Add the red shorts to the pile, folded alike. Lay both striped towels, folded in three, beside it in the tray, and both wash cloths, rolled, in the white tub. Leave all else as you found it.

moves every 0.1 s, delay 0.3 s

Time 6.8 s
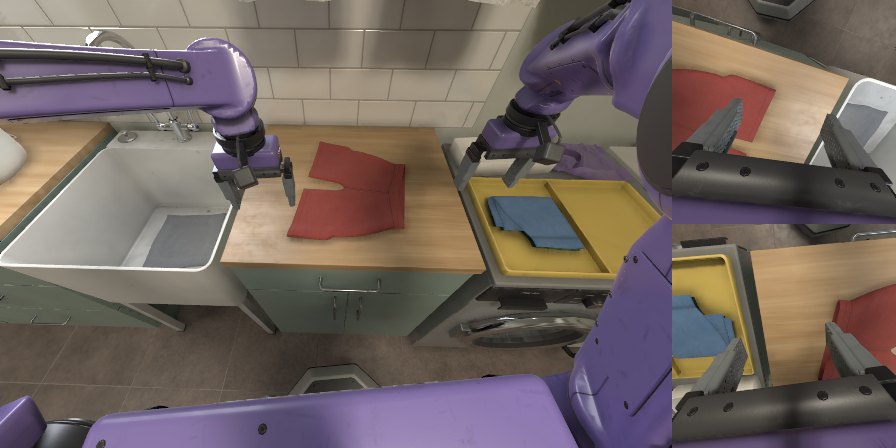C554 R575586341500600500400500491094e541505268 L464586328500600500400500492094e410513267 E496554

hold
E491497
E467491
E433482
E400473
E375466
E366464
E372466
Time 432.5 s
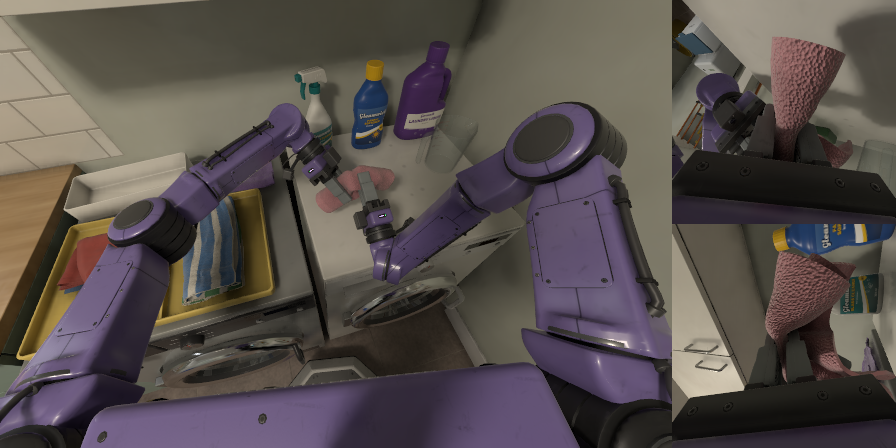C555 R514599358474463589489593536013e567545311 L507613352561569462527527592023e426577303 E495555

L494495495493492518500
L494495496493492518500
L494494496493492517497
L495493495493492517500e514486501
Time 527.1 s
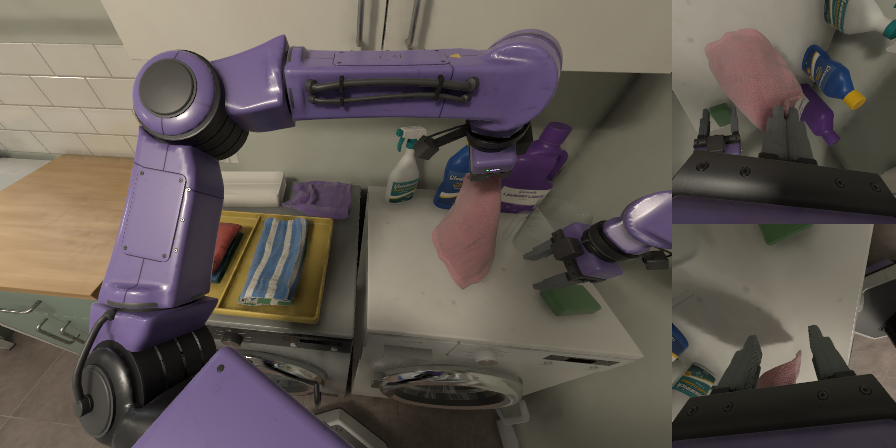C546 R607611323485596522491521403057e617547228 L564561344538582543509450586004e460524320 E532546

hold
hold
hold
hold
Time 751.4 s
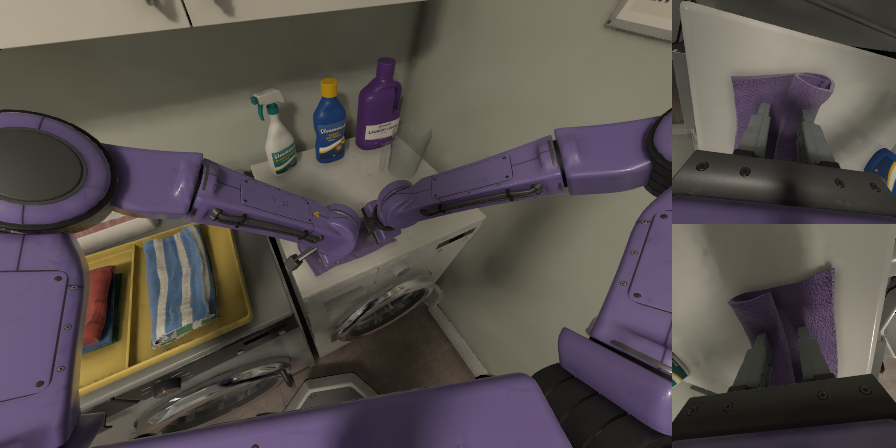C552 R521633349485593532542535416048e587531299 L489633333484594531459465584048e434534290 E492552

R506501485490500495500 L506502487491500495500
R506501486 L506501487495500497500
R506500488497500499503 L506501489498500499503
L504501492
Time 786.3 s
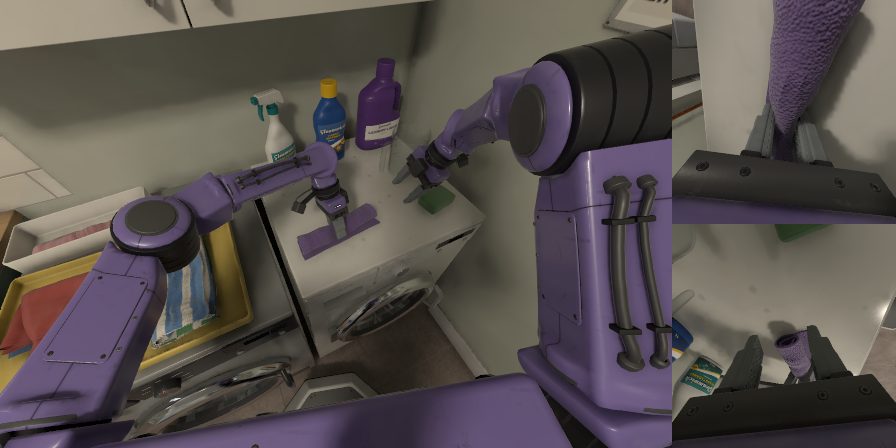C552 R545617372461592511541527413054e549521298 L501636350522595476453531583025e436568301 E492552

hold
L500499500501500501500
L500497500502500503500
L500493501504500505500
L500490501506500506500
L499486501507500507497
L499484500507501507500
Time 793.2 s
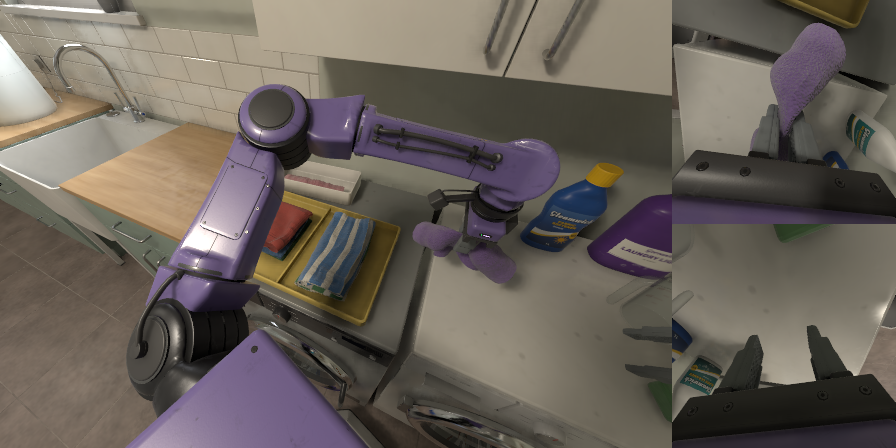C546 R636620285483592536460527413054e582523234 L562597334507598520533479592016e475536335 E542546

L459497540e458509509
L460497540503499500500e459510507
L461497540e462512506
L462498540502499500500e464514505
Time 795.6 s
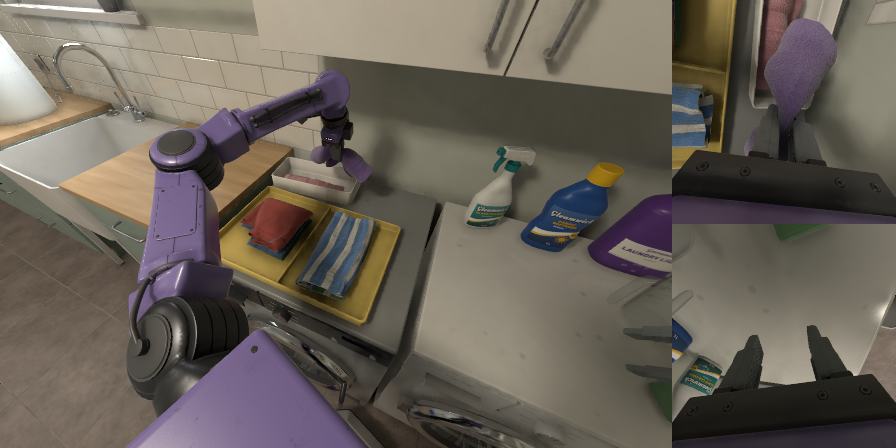C546 R636619285483592536460527413054e582523234 L498595419508594533532466588016e435554342 E542546

L479501520502500500500
R500500500 L480501519502500500500
L482501517
L482501515502500499500
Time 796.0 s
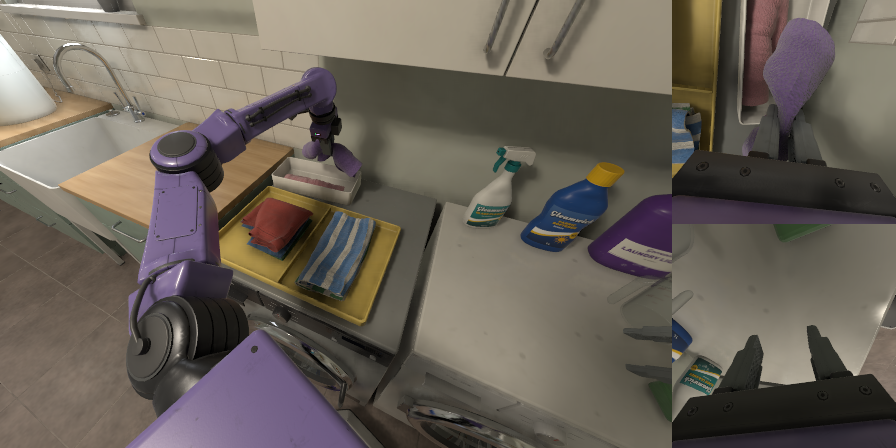C546 R636619285483592536460527413054e582523234 L491595427509593535531464588016e435555342 E542546

L483502513
L483502511
L487501508501500500500
L490501506
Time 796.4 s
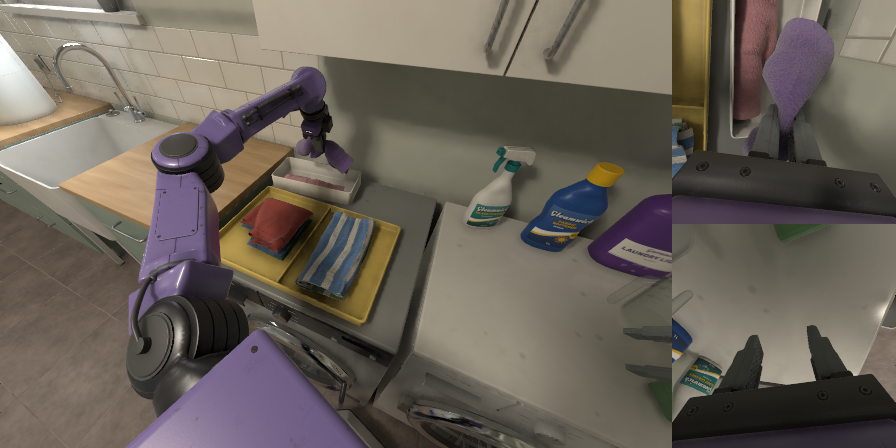C546 R636619285483592536460527413054e582523234 L485596432510592537531462587016e434556342 E542546

L494500503501500500500
hold
hold
L500500500
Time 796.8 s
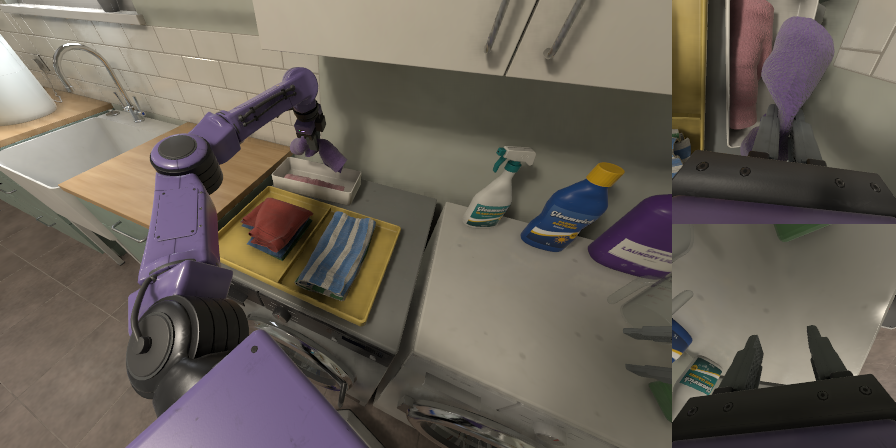C546 R636619285483592536460527413054e582523234 L481596434510592538531461587016e434557342 E542546

hold
hold
hold
hold
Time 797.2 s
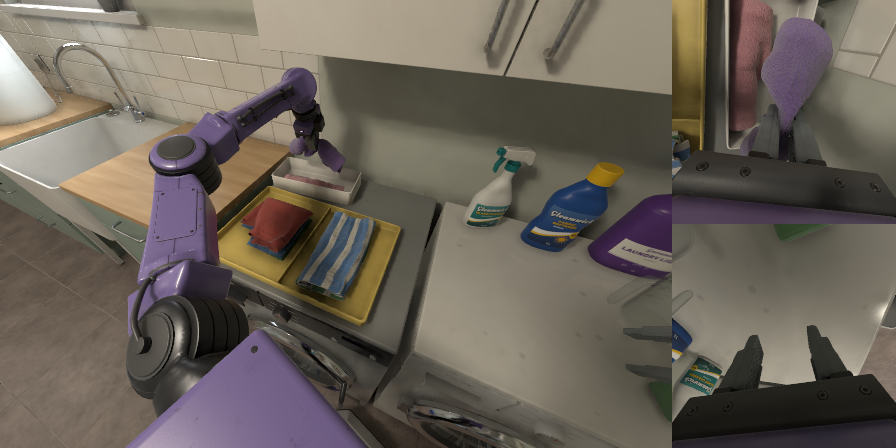C546 R636619285483592536460527413054e582523234 L481596435510592538531461587016e433557342 E542546

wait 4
L499502499500498500500
L499505498500497500500
L498510497500495500500
L498513497501494500500e494507500
L497515498501493500500
L498515499500493500500
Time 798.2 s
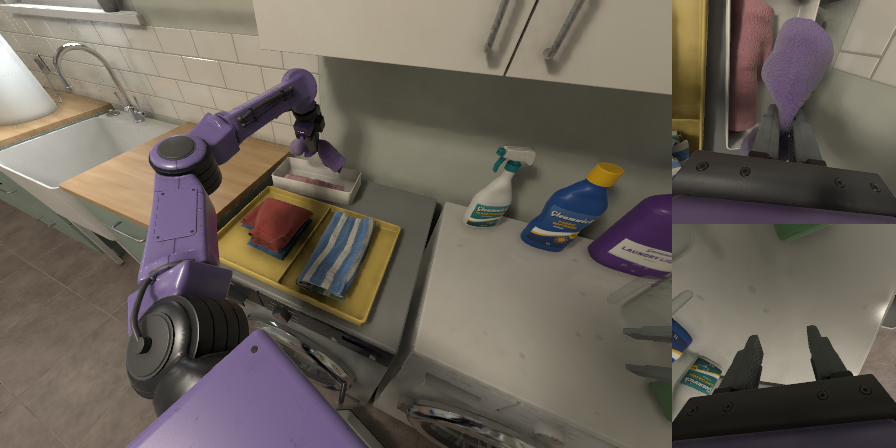C546 R636619285483592536460527413054e582523234 L481597434509592538529461587016e433557342 E542546

L498513501500493500500
L499513502500495500500
L500512504500496500500
L501512506500497500500
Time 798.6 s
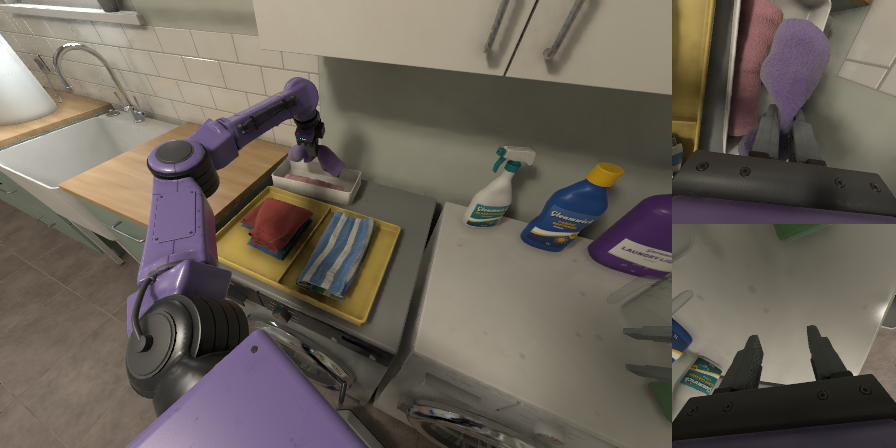C546 R636619285483592536460527413054e582523234 L480602434506592539523461589016e432559342 E542546

L502512507
L502512507500498500500
L502512507
L502511507
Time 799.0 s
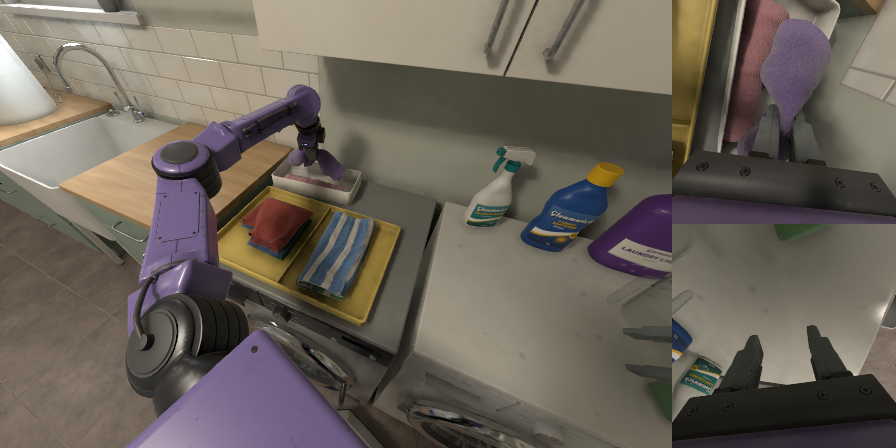C546 R636619285483592536460527413054e582523234 L480606435504592539519461590016e434560343 E542546

L502511506
L502510505
L502508504
L502506503
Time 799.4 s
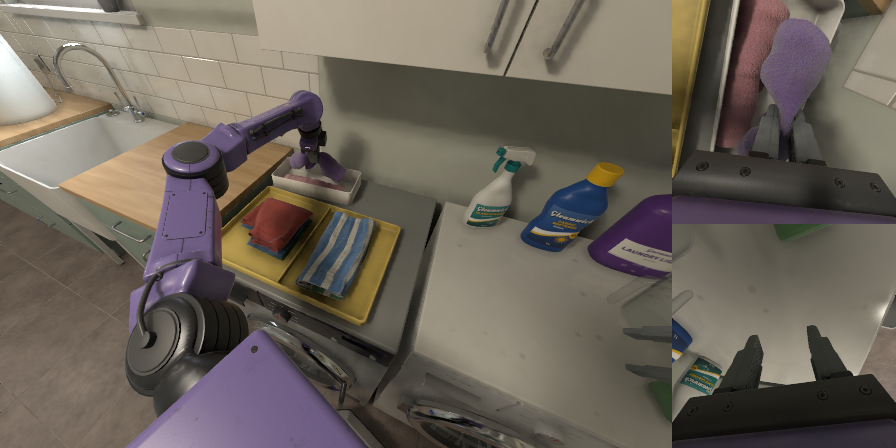C546 R636619285483592536460527413054e582523234 L481611438504592539517461590016e437561344 E542546

L501503502
hold
hold
L500500500
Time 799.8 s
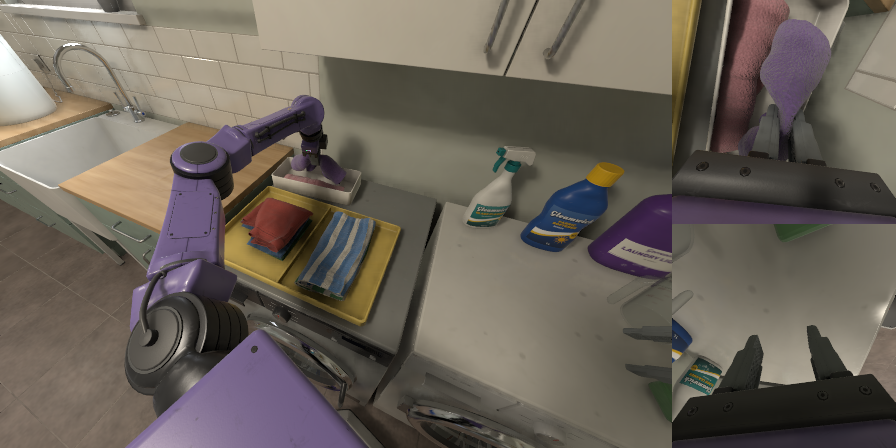C546 R636619285483592536460527413054e582523234 L481613439504592539517461590016e438561344 E542546

hold
hold
hold
hold
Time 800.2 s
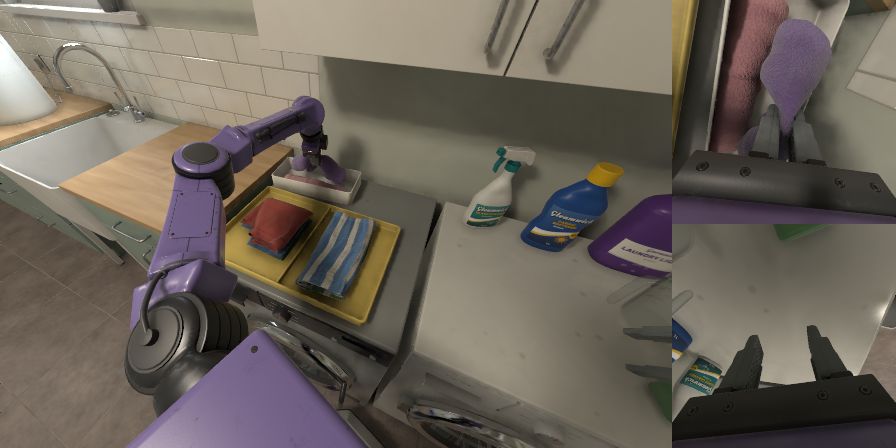C546 R636619286483592536460527413054e582523234 L481613439504592539517461590016e439561344 E542546

hold
L500501501
L500503501
L501506502500501499500
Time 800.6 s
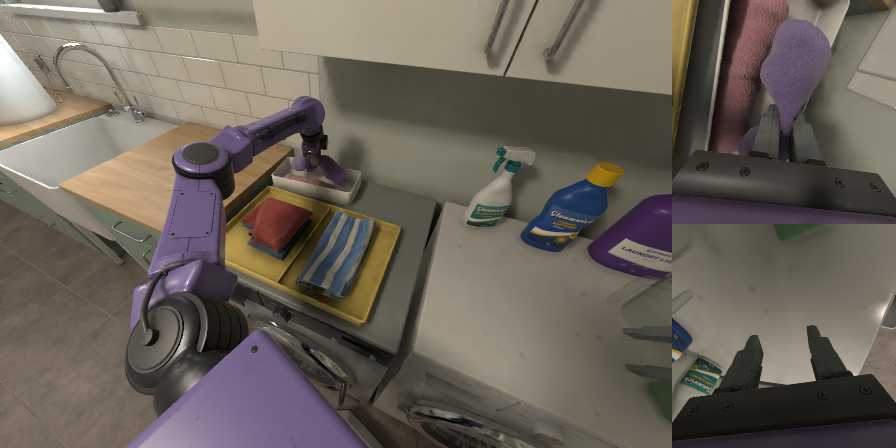C546 R636619285483592536460527413054e582523234 L481614439504592539517461590016e439561344 E542546

L501507502
L501508503
L501508503500501499500
L502509503500501499500
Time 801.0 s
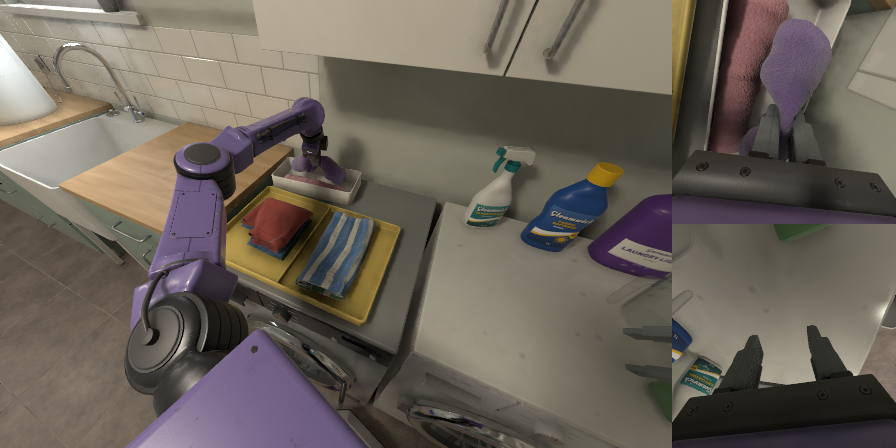C546 R636619285483592536460527413054e582523234 L481615440504592539518461590016e439562344 E542546

L502509504500501499500
L502509504500502499500
L501508504
L501508504
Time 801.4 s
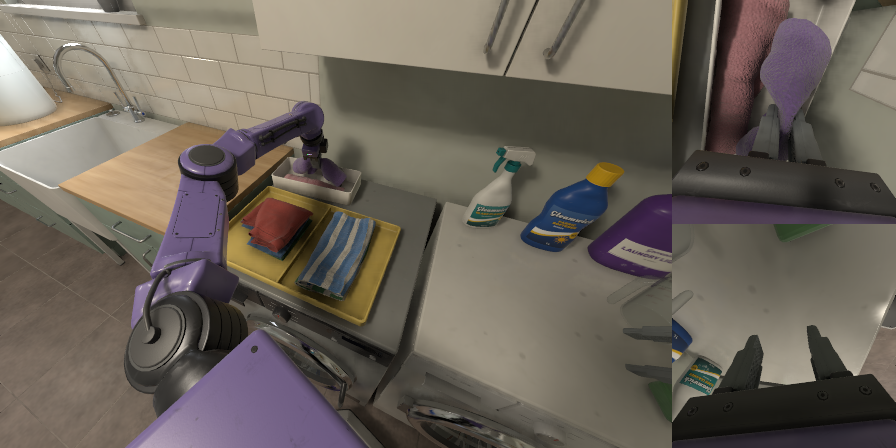C546 R636619285483592536460527413054e582523234 L482619441506592539519461590016e440563345 E542546

L502508504500501500500
L502508504500502500500
L502508504
L501507504
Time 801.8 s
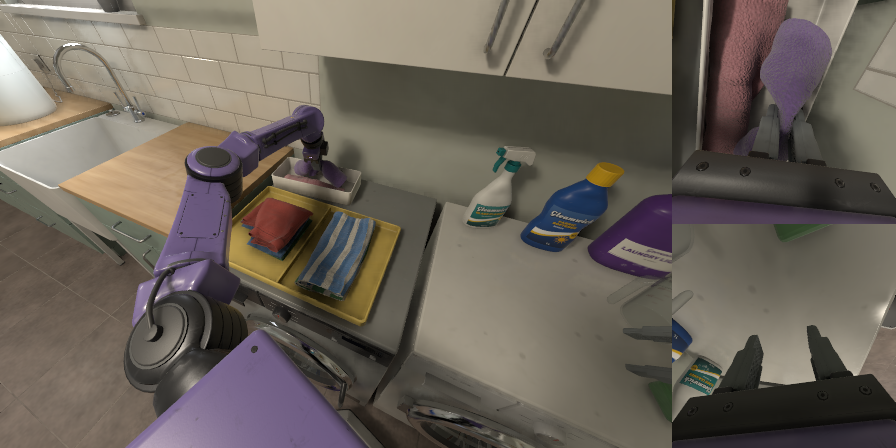C546 R636619285483592536460527413054e582523234 L482621443507592538520461590016e442564346 E542546

L501506503501501500500
hold
hold
L500500500500500500500
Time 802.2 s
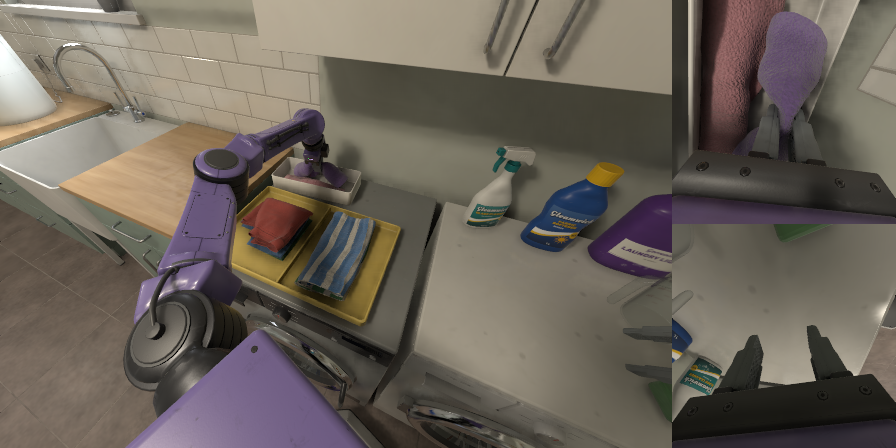C546 R636619285483592536460527413054e582523234 L483623444508592538521461590016e445566346 E542546

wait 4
L501500502
L501501503
L502503505
L502504506
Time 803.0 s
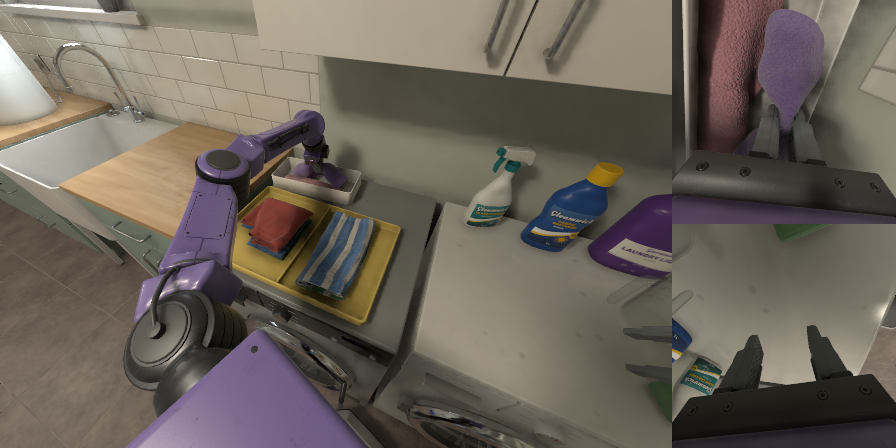C546 R636619285483592536460527413054e582523234 L483624444508592539522461589016e445566346 E542546

L502505506
L502506504
L501506503501501499500
L501507502
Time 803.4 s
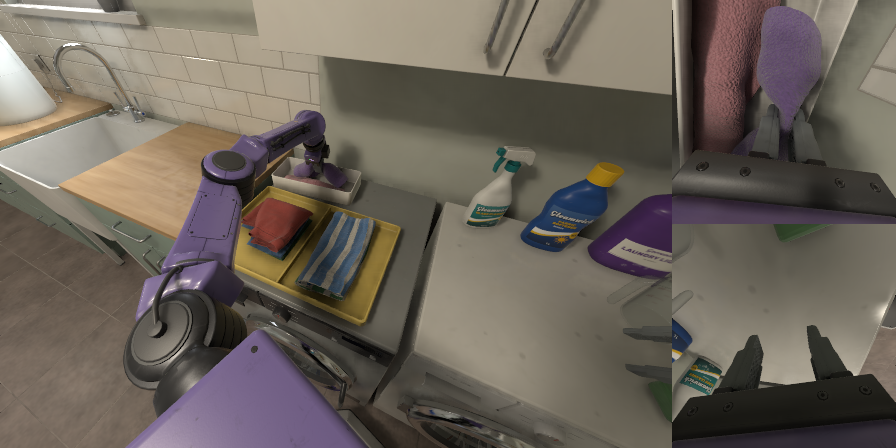C546 R636619285483592536460527413054e582523234 L483625446508592538522461589016e449567347 E542546

L500508501501502499500
L500508501
L500508500501501499500
L500507500
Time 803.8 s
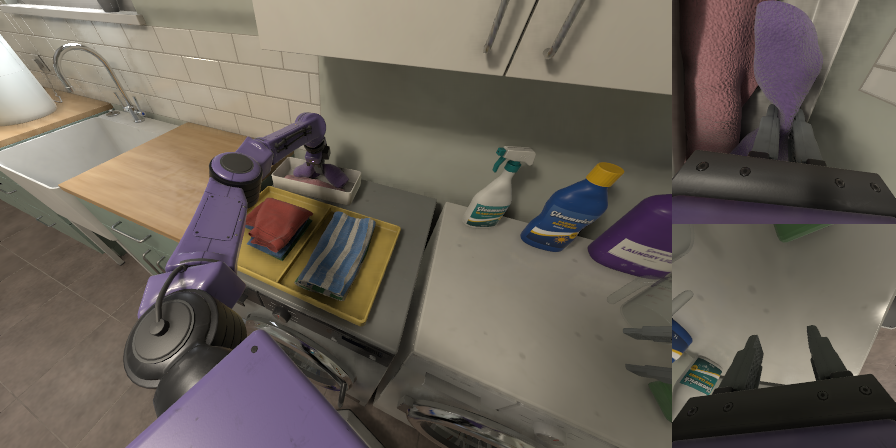C546 R636619286483592536460527413054e582523234 L484628447509592539522460589016e450569347 E542546

hold
hold
hold
hold
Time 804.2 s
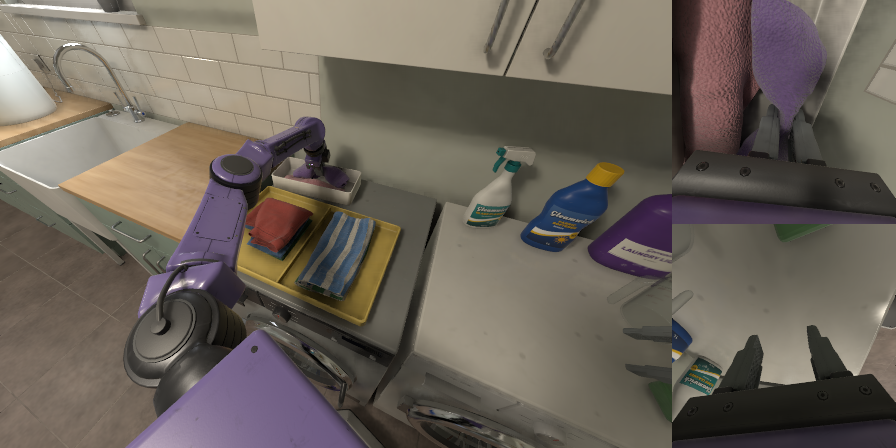C546 R636619285483592536460527413054e582523234 L484630447510591540523459588016e449569347 E542546

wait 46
L500501500500501500500
L499502500
L499504500
L499505499500501500500
L499506499500502500500
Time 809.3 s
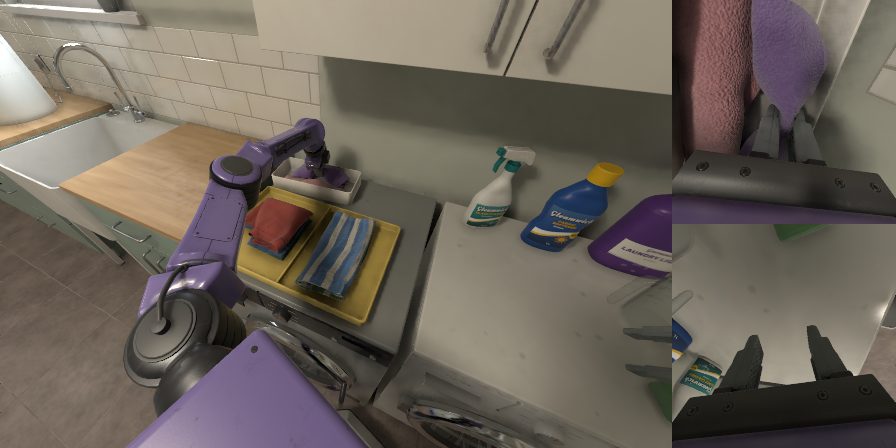C546 R636619286483592536460527413054e582523234 L484631447510591540523459588016e449570347 E542546

L499506499
L498506500
L498506500500501500500
L498506500500501500500
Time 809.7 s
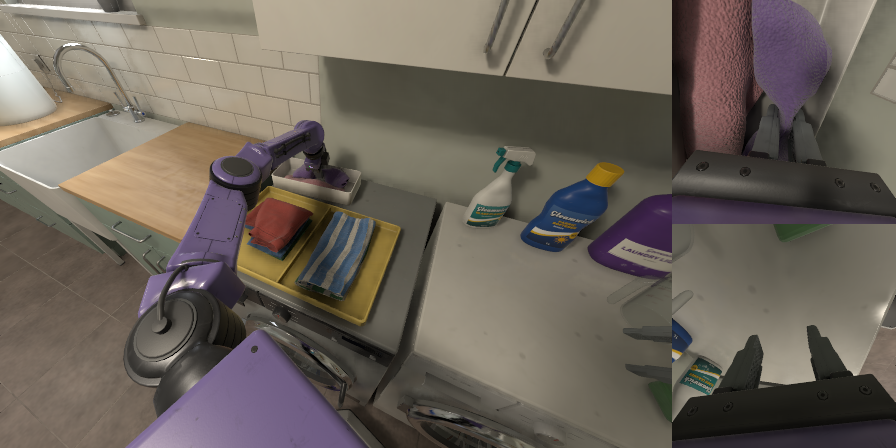C546 R636619286483592536460527413054e582523234 L483633447511591539525459588016e449570347 E542546

L499505499
L500503499500501500500
hold
hold
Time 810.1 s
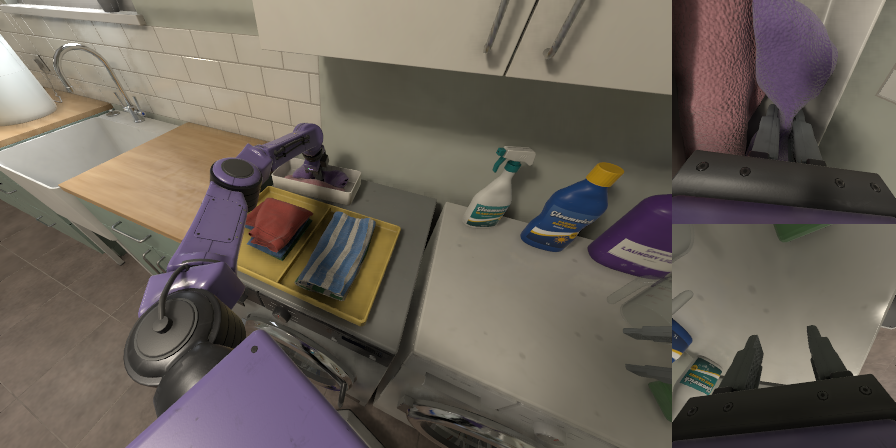C546 R636619286483592536460527413054e582523234 L483634447511591539526459588016e448571347 E542546

L500500500
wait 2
L500498500
L500496499
L500493499500499500500
L500491499499498500500
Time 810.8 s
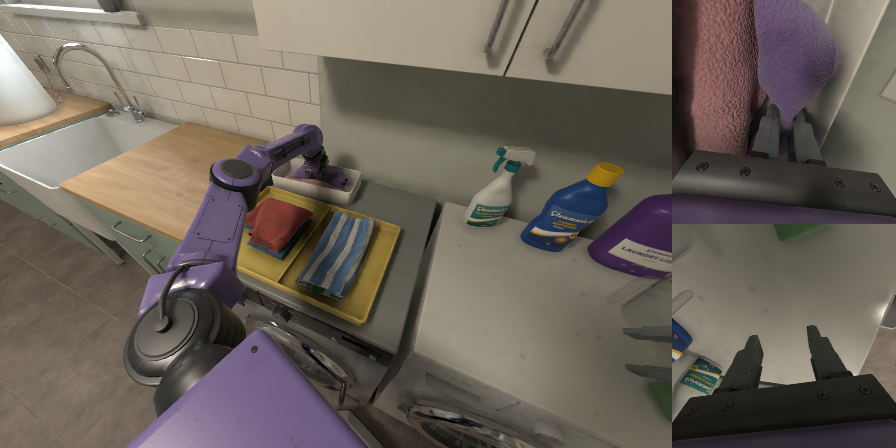C546 R636619286483592536460527413054e582523234 L483634446511591539526459587016e448571347 E542546

L500489498
L500488498499498500500
L500487498
L500487498499498500500e497499499
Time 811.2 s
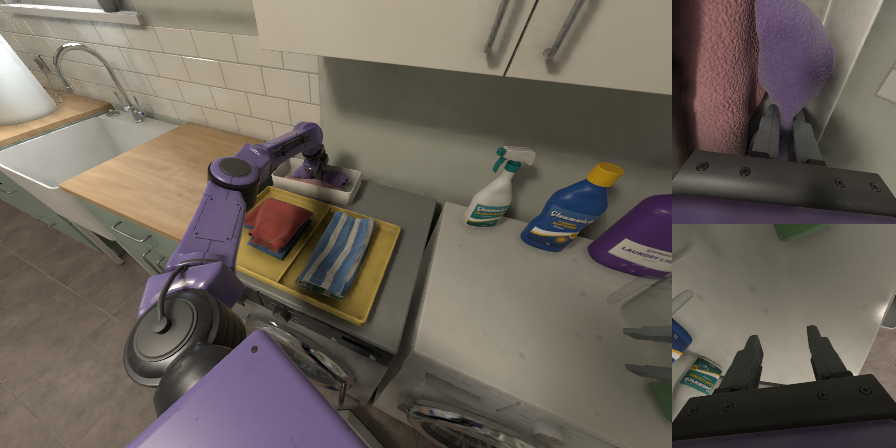C546 R636619285483592536460527413054e582523234 L483632446511592539525460588016e448570347 E542546

L500486498e496499499
L499486497499497500500e495496498
L499486497500497500500
L500485497500497499500
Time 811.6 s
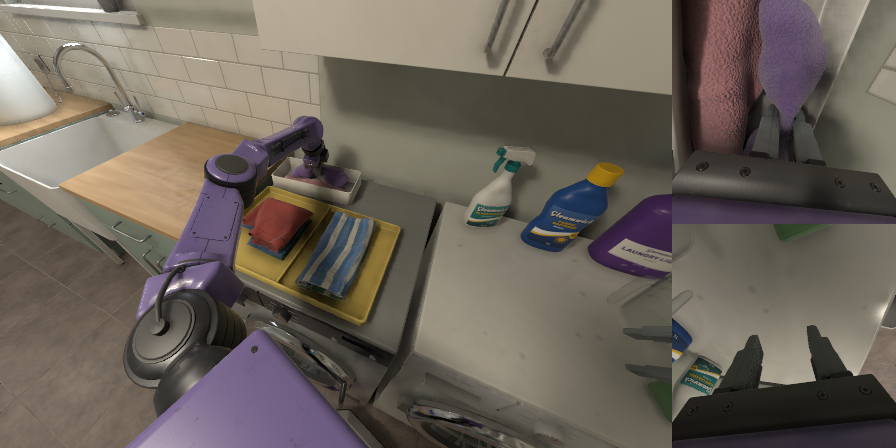C546 R636619286483592536460527413054e582523234 L483628445510592538523461589016e447569347 E542546

L500485497500497499500
L500484497500497499500
L500485497500497499500
L500485498500497499500
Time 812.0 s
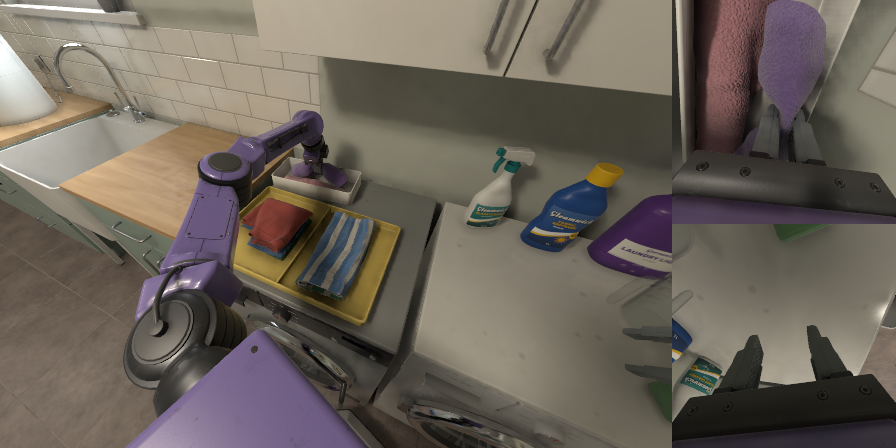C546 R636619286483592536460527413054e582523234 L483623445509592538520461590016e445567346 E542546

L500486498500496499500
L500487498
L501487498500496499500
L500488499499496500500
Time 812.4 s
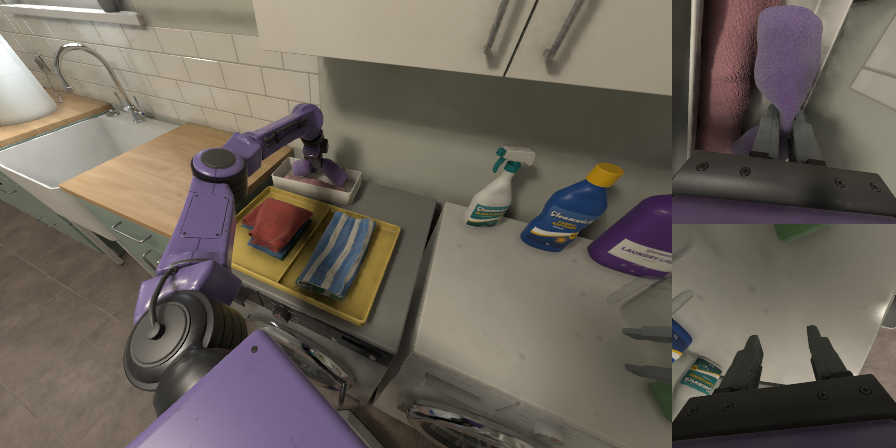C546 R636619285483592536460527413054e582523234 L483618444509592539516461590016e444565346 E542546

L501488499499496499500
L501488499500496499500
L501490499
L500492499500498500500
